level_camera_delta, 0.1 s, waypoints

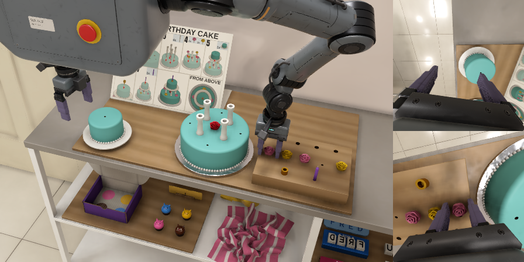R 233 982 1051, 0 100 0, -95 0 30, 43. L -358 869 1124, 4 100 -2, 48 0 88, 94. Base. Camera 1054, 1 65 76, 100 -1 0

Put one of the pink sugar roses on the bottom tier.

R500499500501500500483 L501500500 B500500500
